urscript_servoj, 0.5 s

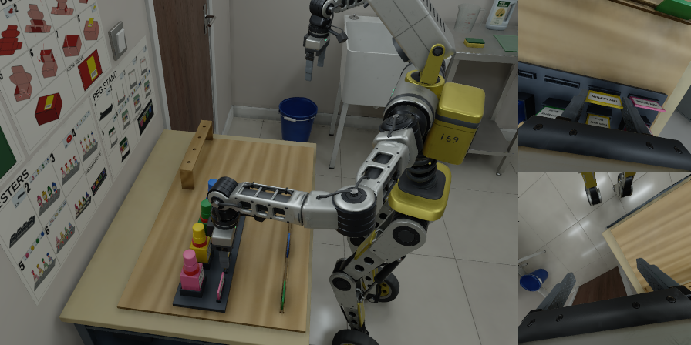R joints 132 32 -109 103 -55 87 -115, 389 -109 295, 0 0 -100, 0 100 0, 110. L joints 64 87 -74 85 89 -81 17, 368 547 67, 0 0 -100, -31 95 0, 59. Torso joints 441. Base. Camera 19 1125 899, 32 -70 -64, -90 -43 2
servoj([2.3007, 0.5529, -1.9048, 1.8017, -0.9611, 1.5247, -2.0127]) # right
rq_move(0) # right
servoj([1.1253, 1.5122, -1.2927, 1.4862, 1.5572, -1.4065, 0.2916]) # left
rq_move(118) # left
set_torso([0.441])
set_base([0.000, 0.000, 0.0000])

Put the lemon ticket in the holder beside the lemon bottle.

servoj([1.1140, 1.5072, -1.2999, 1.4832, 1.5563, -1.3882, 0.2933]) # left
rq_move(141) # left
